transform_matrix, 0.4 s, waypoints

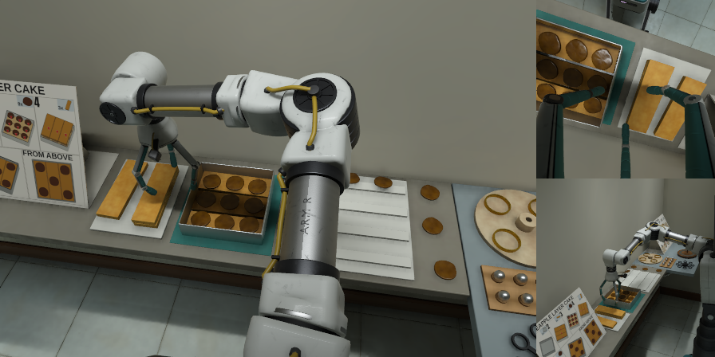R 588 96 879, 0 -1 -100, 27 96 -1, 91, tips 0 -52 199, 45 26 200, -45 26 200. Base. Camera 8 -210 1610, 64 9 -77, 11 -99 -2
matrix: -0.963 0.270 -0.001 0.588 0.270 0.963 -0.007 0.096 -0.001 -0.007 -1.000 0.879; gripper: 0.091; thumb: 0.000 -0.052 0.199; index: 0.045 0.026 0.200; middle: -0.045 0.026 0.200
base: 0.000 0.000 0.000

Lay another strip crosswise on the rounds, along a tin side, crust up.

matrix: -0.999 0.053 -0.003 0.586 0.053 0.999 -0.007 0.162 0.003 -0.007 -1.000 0.879; thumb: 0.000 -0.051 0.199; index: 0.045 0.026 0.199
